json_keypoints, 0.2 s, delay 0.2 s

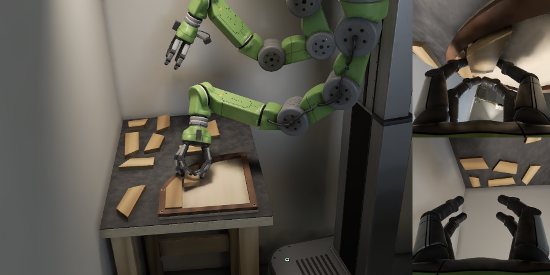R 522 -321 280, 51 -9 -85, 19 98 0, 60, tips 18 -38 147, 18 38 147, -18 38 147, -18 -38 147. L 541 73 43, 29 55 -78, -96 16 -25, 46, tips 18 33 147, 18 -29 145, -18 -6 140, -18 8 140. Base. Camera 716 1393 910, -15 -86 -49, -98 20 -6
{"right": {"points": [460.4, -309.7, 382.1, 514.6, -360.5, 279.7, 529.6, -281.6, 280.0], "thumb": [18.4, -38.5, 146.7], "index": [18.4, 37.9, 146.7], "middle": [-18.4, 37.9, 146.7], "ring": [-18.4, -37.9, 146.7]}, "left": {"points": [505.9, 6.9, 136.5, 509.8, 78.2, 34.6, 572.6, 67.9, 51.0], "thumb": [18.4, 32.6, 146.5], "index": [18.4, -29.1, 145.5], "middle": [-18.4, -5.9, 140.1], "ring": [-18.4, 8.0, 140.4]}, "base": [0.0, 0.0, 0.000]}

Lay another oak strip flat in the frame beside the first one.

{"right": {"points": [462.1, -310.4, 381.3, 516.2, -361.3, 278.8, 531.2, -282.0, 279.1], "thumb": [18.4, -38.4, 146.7], "index": [18.4, 37.8, 146.8], "middle": [-18.4, 37.8, 146.8], "ring": [-18.4, -37.8, 146.8]}, "left": {"points": [516.7, 4.9, 138.7, 510.1, 77.6, 34.0, 593.7, 63.9, 55.7], "thumb": [18.4, 41.2, 146.3], "index": [18.4, -43.5, 146.6], "middle": [-18.4, -30.8, 145.0], "ring": [-18.4, 31.0, 145.5]}, "base": [0.1, -0.1, 0.000]}
